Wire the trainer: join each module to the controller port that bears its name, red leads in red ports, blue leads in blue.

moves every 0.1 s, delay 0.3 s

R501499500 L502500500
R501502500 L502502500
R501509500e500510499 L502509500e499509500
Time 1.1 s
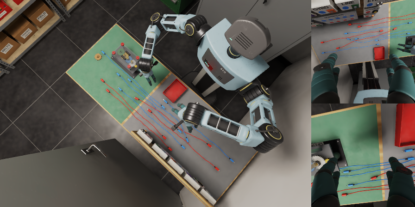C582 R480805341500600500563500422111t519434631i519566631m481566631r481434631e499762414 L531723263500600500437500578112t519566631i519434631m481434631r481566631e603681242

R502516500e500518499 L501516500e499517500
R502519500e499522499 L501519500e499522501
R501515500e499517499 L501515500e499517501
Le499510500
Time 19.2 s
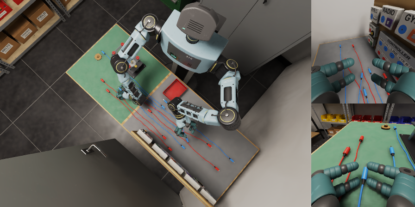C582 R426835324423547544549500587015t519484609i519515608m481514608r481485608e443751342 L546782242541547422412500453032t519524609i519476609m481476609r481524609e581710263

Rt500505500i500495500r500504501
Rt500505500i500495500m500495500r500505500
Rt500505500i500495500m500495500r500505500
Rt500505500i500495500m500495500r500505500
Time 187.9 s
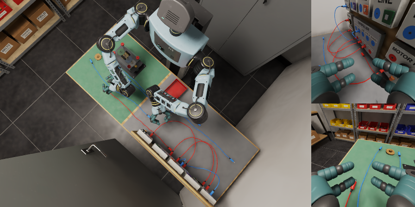C582 R408810327419546537542499591032t519476609i519524609m481524610r481475609e427742366 L507791259528547416405500468033t519524609i519476609m481476609r481524610e549729270

R495525497
R495518502
R496510503
hold
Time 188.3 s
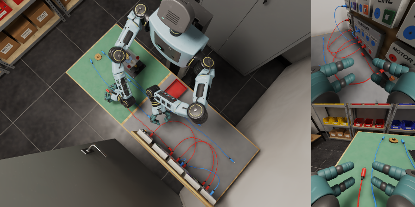C582 R409822317423546544550499587032t519476609i519524609m481524610r481475609e439756357 L507792259528547416405500468033t519524609i519476609m481476609r481524610e549729270

hold
hold
hold
hold
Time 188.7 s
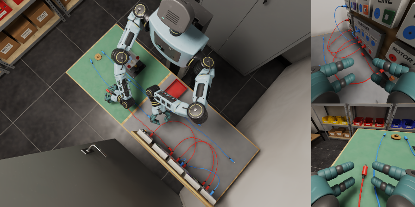C582 R408827318423547544550500587032t519476609i519524609m481524610r481475609e441760357 L507791259528547416405500468033t519524609i519476609m481476609r481524610e549729270

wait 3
R495504505t500505500i500495500m500495500r500505500
R491509508
R488513510t500505500i500495500m500495500r500505500
R488515510499500500500t500504500i500495500m500496500r500505500
R491515508t500505497i500493496m500493496r500507496
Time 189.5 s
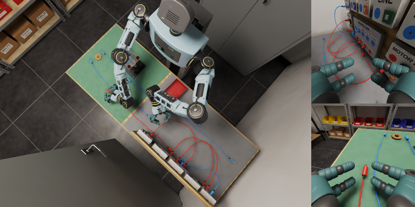C582 R407828318423547544550500587027t519478609i519522609m481522610r481477609e441760357 L507792259528547416405500468033t519524609i519476609m481476609r481524610e549729270

R496513505t500502500i500498500m500498500r500503500
R499510503
R500507501
R500503501
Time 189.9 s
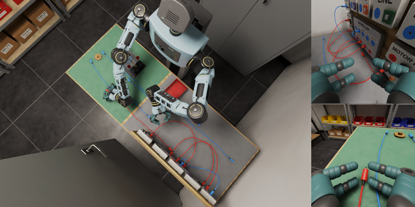C582 R403833321423547544550500587015t519484608i519515608m481516608r481484608e440763359 L507791259528547416405500468033t519524609i519476609m481476609r481524610e549729270

hold
hold
Rt500505500i500495500m500495500r500505500
hold
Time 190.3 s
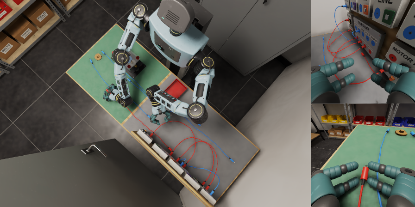C582 R403835321423547544550500587016t519484609i519516609m481516609r481484609e441765359 L507791259528547416405500468033t519524609i519476609m481476609r481524610e549729270

Rt500505500i500495500m500495500r500505500
Rt500505500i500495500
Rt500505500i500495500m500500499r500499500
Rt500505500i500495500
Rt500504500i500495500
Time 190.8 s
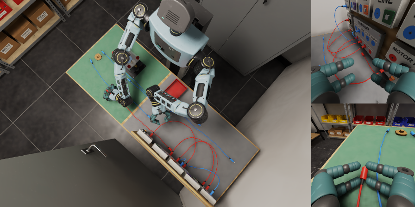C582 R403835321423547544550500587007t519488609i519512609m481513609r481488609e441765359 L507791259528547416405500468033t519524609i519476609m481476609r481524610e549729270

Rt500504496i500494495m500492495r500508495
Rt500506494i500491491m500488492r500513492
Rt500502497i500496495m500493496r500507496
Rt500501500i500499500m500498500r500503500
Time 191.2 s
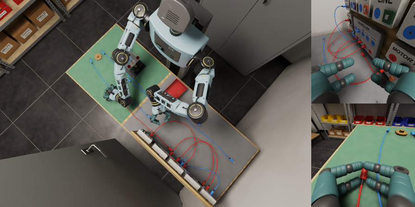C582 R403835321423547544550500587000t519494610i519507610m481513609r481487609e441765359 L507792259528547416405500468033t519524609i519476609m481476609r481524610e549729270

Rt500499500i500499500
R500497502i500500499
R500492502i500499499m500497499
R499482503
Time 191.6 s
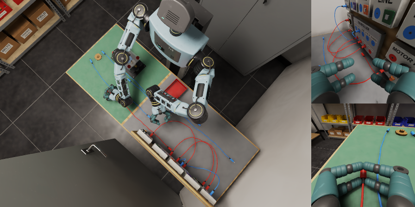C582 R403835321423547544550500587000t519494608i519506608m481511608r481490608e441765359 L507792259528547416405500468033t519524609i519476609m481476609r481524610e549729270

R497470505r500502498
R493462512t500501500
R486459522500500500500
R479460532
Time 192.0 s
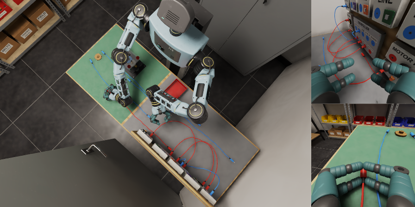C582 R403833321423547544550500587000t519493608i519507608m481511609r481490609e440763359 L507792259528547416405500468033t519524609i519476609m481476609r481524610e549729270

R473462539500500500500t500502499i500498499
R471463542
R470464543501500500500e469465539 Le499501500
R470464544501499500500
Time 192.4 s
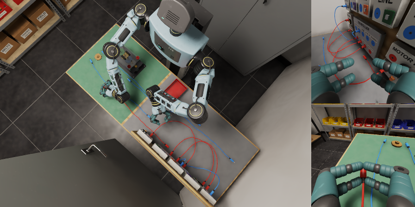C582 R399820326423547543549501587000t519493608i519507608m481511609r481490609e428751365 L507792259528547416405500468033t519524609i519476609m481476609r481524610e549729270

R470465544
R471465544
R471465544
R471465543500500501500
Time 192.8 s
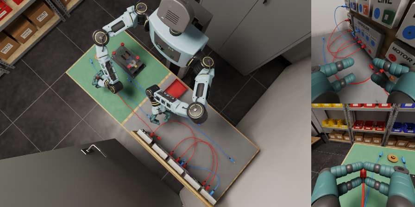C582 R388808340422547542548501588000t519494608i519507608m481511609r481490609e416739379 L507791259528547416405501468033t519524609i519476609m481476609r481524610e549729270

R472466541t500501499
R476471535i500499499
R482478527501500500500
R489486517
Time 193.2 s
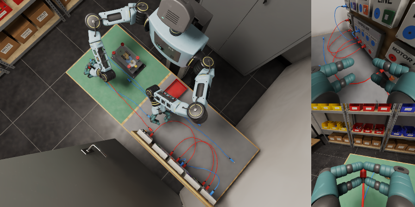C582 R378796355422548541547501588000t519494608i519507608m481511609r481490609e409730396 L507791259528547416405501468033t519524609i519476609m481476609r481524610e549729270

R495493509
hold
hold
hold
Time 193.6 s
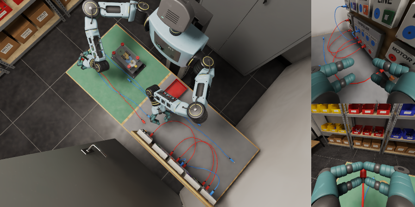C582 R371788365422547541546500589000t519494608i519507608m481511609r481490609e408725409 L507791259528547416405501468033t519524609i519476609m481476609r481524610e549729270

hold
hold
R502499500
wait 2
R502499500
hold
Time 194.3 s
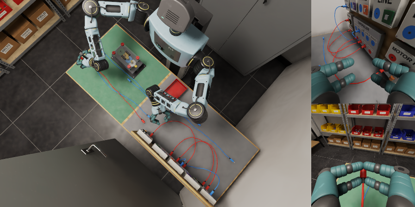C582 R370788366422547541547500588000t519494608i519507608m481511609r481490609e408725410 L507791259528547416405501468033t519524609i519476609m481476609r481524610e549729270

Ri500498499
Rt500501500
L496502502500499500500
L489508504500497500500e478500506
Re501497497 L477516508500495500500e461499512
L465523511500492500500e446504519
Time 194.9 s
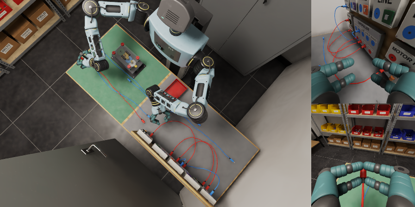C582 R371787365422547541547500588000t519494608i519507608m481511609r481490609e408725410 L507791259528547416405501468033t519524609i519476609m481476609r481524610e549729270

L455528514500490501500e442520522
L450532516500488501500e444534525
L448535517500488501500
L447537517500488501500
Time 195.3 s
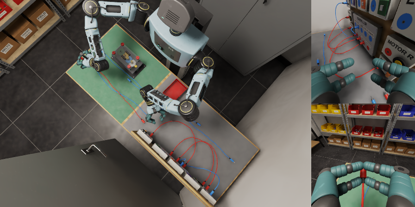C582 R371787365422547541547500588000t519494609i519507608m481511609r481490609e408725410 L498797261534546418408501462033t519524609i519476609m481476609r481524610e538729274

L450538515500489501500
L456538513501490501500
L468537508501493501500
L481535503500496501500
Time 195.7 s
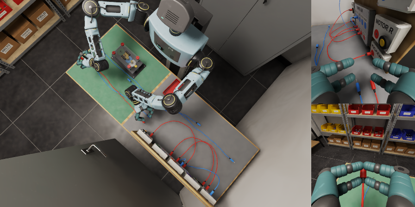C582 R371788365422547541547500588000t519494609i519507608m481511609r481490609e408724410 L480809266547546424415501448033t519524609i519476609m481476609r481524610e518742284

L492530498500498501500
L499523496
L502514496
L503507497500501501500
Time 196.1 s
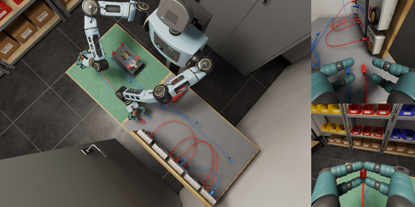C582 R370788365422547541547500588000t519494609i519507608m481511609r481490609e408724410 L469822269554546429420501440033t519524609i519476609m481476609r481524610e506757299

hold
hold
hold
hold
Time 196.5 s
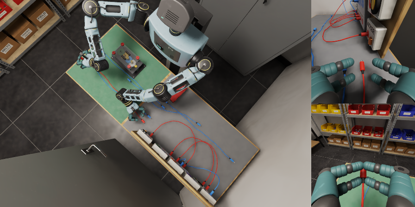C582 R371788365422547541547500588000t519494609i519507608m481511609r481490609e408724410 L469827268553547430420500440033t519524609i519476609m481476609r481524610e505762303

hold
L503499500
L504499499
hold
hold
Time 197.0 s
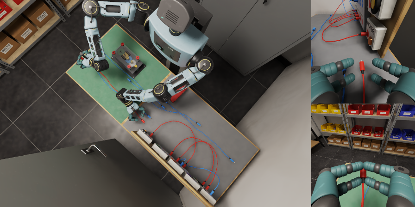C582 R371788365422547541547500588000t519494609i519507608m481511609r481490609e408724410 L469827268553547429420500440033t519524609i519476609m481476609r481524610e506762303

hold
L505505496t500497500i500503500m500504500r500496500
L509510491t500495500i500505500m500505500r500495500
L512514488t500495500i500505500m500505500r500495500
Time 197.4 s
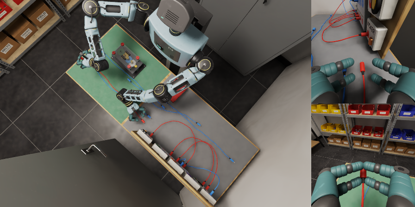C582 R371788365422547541547500588000t519494609i519507608m481511609r481490609e408724410 L469827267553547429420500440033t519524609i519476609m481476609r481524610e506761302

L512515487t500495500i500505500m500505500r500495500
L510515491t500499499i500501499m500501499r500499499
L506513494t500495497i500508496m500508496r500492496
L503510498t500498500i500503500m500502500r500498500
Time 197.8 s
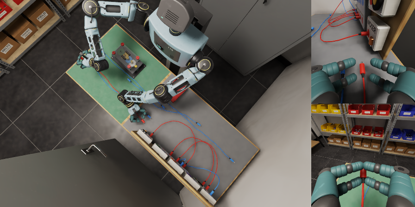C582 R371788365422547541547500588000t519494609i519507608m481511609r481490609e408724410 L471830265553547429420500440025t519520609i519479609m481480609r481520610e507763301

L502507500t500495497i500507496m500507496r500493496
Lt500501501i500499501m500499501r500501501
L502502500t500501501i500499501
Lm500497502r500503502
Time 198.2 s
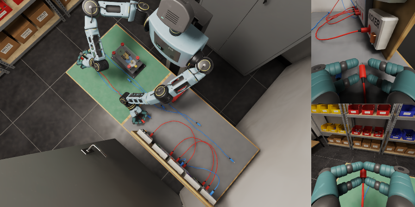C582 R371788365422547541547500588000t519494609i519507608m481511609r481490609e408724410 L473835262553547429420500440015t519516608i519485607m481486607r481514608e508766302

Li500499502m500498502
Li500499501m500498502r500502502
Lt500495501i500504501m500503502r500497502
Lt500495500m500504501r500496501
Lt500495500i500505500r500496501
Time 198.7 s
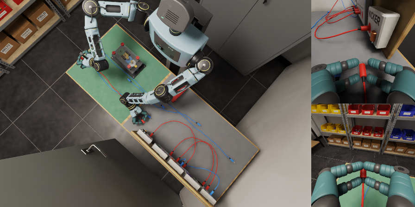C582 R371787365422547541547500588000t519494609i519507608m481511609r481490609e408724410 L473836263553547429420500440015t519516609i519485609m481486608r481514608e508767302

Lt500495500i500505500r500501500
Lt500495500i500505500m500499500r500501500
Lt500495500i500505500m500499500
Lt500499500i500501500m500501500r500499500
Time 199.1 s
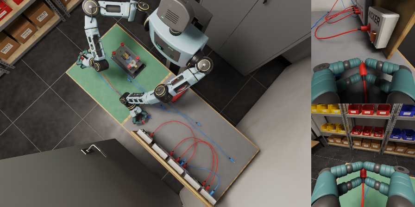C582 R371788365422547541547500588000t519494609i519507608m481511609r481490609e408724409 L473835263553547429420500440006t519511609i519489609m481488609r481512609e508767302

R501499500 Lt500496496i500507494m500509495r500491495
Lt500498498i500504497m500506498r500495498
Lt500496497i500507495m500508496r500492496
Lt500499500i500501499m500503499r500497499
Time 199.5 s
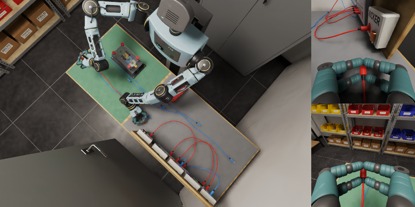C582 R371788365422547541547500588000t519494609i519507608m481511609r481490609e408724409 L473835262553547429420500440000t519507609i519493609m481489608r481512608e508767302

Lm500502499
L502497500t500500499
L502491500t500500499
R503498499 L504480500500501500500i500501499
R505496499500499500500 L506466500r500498499e506470477
R511491497500498500500 L512453499500503500500t500499500e511458468
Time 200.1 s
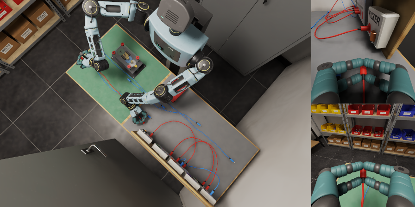C582 R370788365422547541547500588000t519494609i519507608m481511609r481490609e408724409 L473835263553547429420500440000t519506608i519493608m481490609r481511609e508767302

R518486493500496500500 L519445498500504500500
R524481490500494501500 L526441497500506500500
R528478488500493501500 L531440496500506500500
R530476487500493500500 L533440496500507500500i500502499e531444474
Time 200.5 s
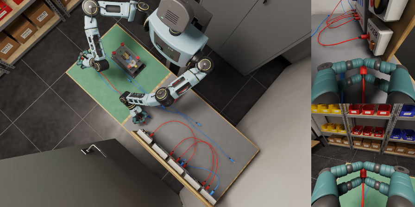C582 R372787365422547540546500589000t519494609i519507608m481511609r481490609e408724410 L474826262551547428419500442000t519507608i519493608m481490609r481511609e510758294

R531475487500493500500 L533440496500507499500e531441482
R531475487500493500500 L533440496499507499500e532437490
R530475487500493500500 L534441496499507499500e537442493
R530475487500492500500 L534441496500507499500
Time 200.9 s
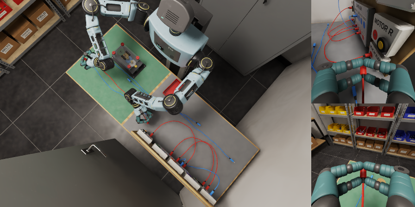C582 R380780361419547534539500592000t519494609i519507608m481511609r481490609e409720409 L483806261545548424414499449000t519506608i519493608m481490609r481511609e521740282

R531475486500492500500e511479489 L534441496500507499500
R531476486500493500500e514475487 L533442496500507499500e549453504
R530476487500493500500e518471486 L532443496500507500500e550456508
R526480489500494500500e518473488 L528451497500506500500
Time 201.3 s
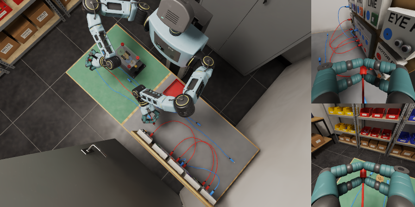C582 R390771356416547527530501595000t519494609i519507608m481511609r481490609e411716407 L494786260537547420410499457000t519506608i519493608m481490609r481511609e533719278

R519484493500495500500e516478491 L521462498499505499500
R512490496e511485494 L514477499
L506488500
L502495500500500500500
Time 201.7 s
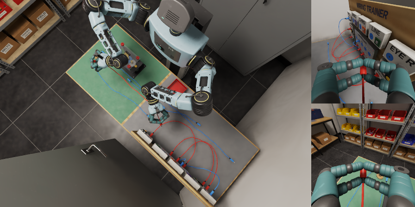C582 R400764351414547519522501598000t519494609i519507608m481511609r481490609e416707403 L504767258530548417406499466000t519506608i519493608m481490609r481511609e551705280

hold
L501499501
hold
hold
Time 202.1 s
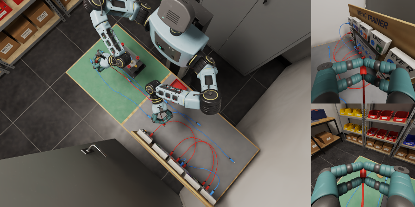C582 R403761350413547517520500598000t519494609i519507608m481511609r481490609e419703402 L507761258528547416405500468000t519506608i519493608m481490609r481511609e557702281

hold
L500500501
L499500502
hold
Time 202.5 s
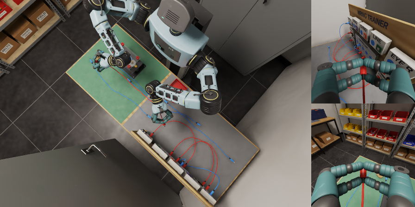C582 R403761350413547517520501598000t519494609i519507608m481511609r481490609e419703402 L508761258528547416405500468000t519506608i519493608m481490609r481511609e557702281

hold
L501499501
hold
hold
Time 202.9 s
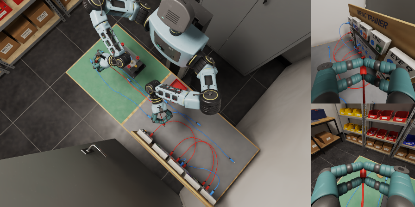C582 R403761350413547517520500598000t519494609i519507608m481511609r481490609e419703402 L507761258528547416405500468000t519506608i519493608m481490609r481511609e557702281

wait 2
B499501500
B498503500
B498505500
B497506500
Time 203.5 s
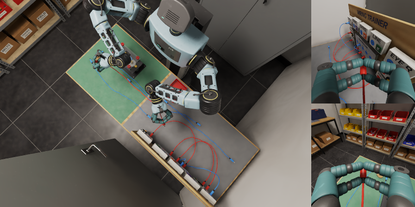C582 R403761350413547517520500598000t519494609i519507608m481511609r481490609e419703402 L507761258528547416405500468000t519506608i519493608m481490609r481511609e557702281

B496506500
B496507500
B496508499
B496509499
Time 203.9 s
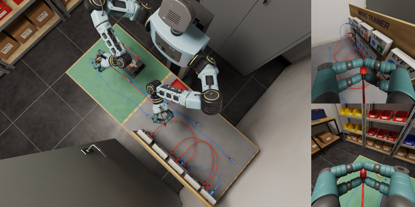C582 R405761349413547517520501598000t519494609i519507608m481511609r481490609e421703402 L509761257528547416405500468000t519506608i519493608m481490609r481511609e559702280

B495509500
B495509500
B495509500
R501499501 B496508500
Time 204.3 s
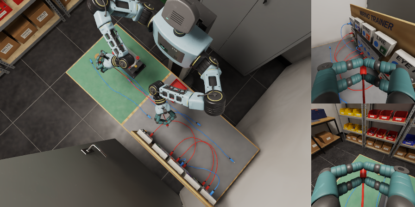C582 R408761349413547517520501598000t519494609i519507608m481511609r481490609e425703401 L512761257528547416405500468000t519506608i519493608m481490609r481511609e562702279

B496508500
B496507500
B497506500
B498504500
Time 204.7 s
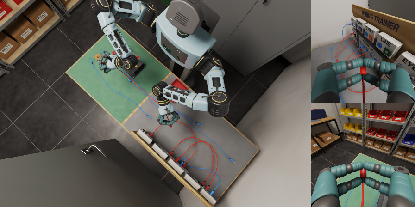C582 R413761348413547517520501598000t519494609i519507608m481511609r481490609e429703400 L517761255528547416405500468000t519506608i519493608m481490609r481511609e567702278

B499503499
hold
B499501500
hold
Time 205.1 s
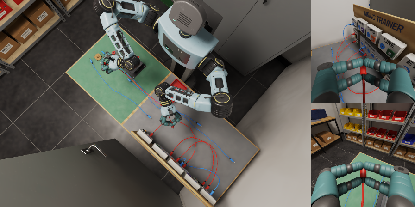C582 R416761347413547517520500598000t519494609i519507608m481511609r481490609e432703399 L520761255528547416405500468000t519506608i519493608m481490609r481511609e569702278

B498502500
B498504500
B497506500
B496507500
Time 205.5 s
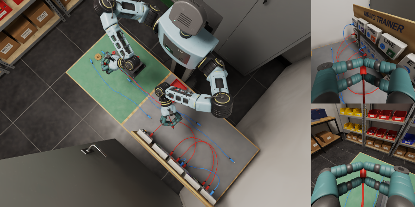C582 R416761347414547517520500598000t519494609i519507608m481511609r481490609e432703399 L520761255528547416405500468000t519506608i519493608m481490609r481511609e570702277

B496508500
B496509500
B495509499
B495509499
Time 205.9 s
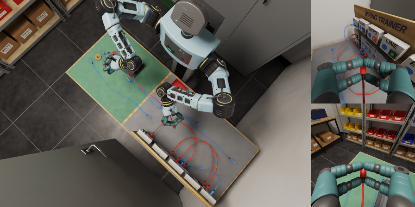C582 R418761346414547517520500598000t519494609i519507608m481511609r481490609e435703399 L523761254528547416405500468000t519506608i519493608m481490609r481511609e572702277

B495509500
B495509500
B496508500
B496507500
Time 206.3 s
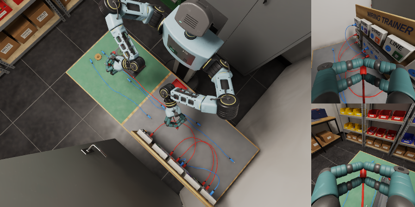C582 R423761345414547518520500598000t519494609i519507608m481511609r481490609e439703398 L527761253528547416405500469000t519506608i519493608m481490609r481511609e576702276

B497506500
B497505500
B498504500
B498503500
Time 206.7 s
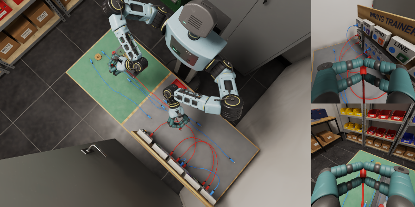C582 R427761344413547518520500598000t519494609i519507608m481511609r481490609e443703397 L531761252528547416405500469000t519506608i519493608m481490609r481511609e580702275

hold
hold
B499502500
B499503500
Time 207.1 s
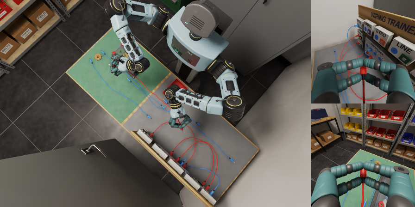C582 R429761344414547518520500598000t519494609i519507608m481511609r481490609e445703396 L533761252528547416405500469000t519506608i519493608m481490609r481511609e582702274

B498505500
B497506500
B496507499
B496507499
